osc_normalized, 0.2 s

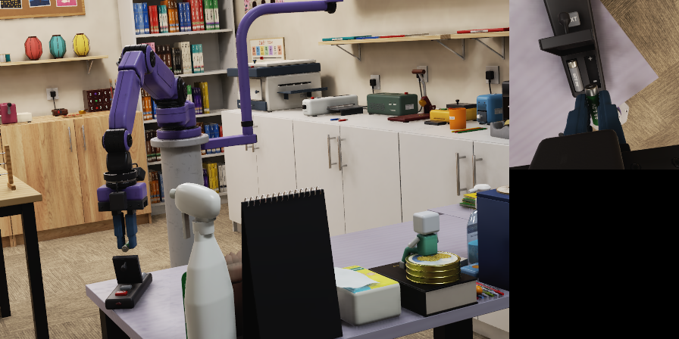R 530 -336 98, 0 0 -100, -53 -85 0, 13. Camera 2161 -808 504, -89 43 -16, 44 89 -7

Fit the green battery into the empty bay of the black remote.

[0.043, -0.032, -0.159, 0.001, 0.002, 0.014, 0.79]
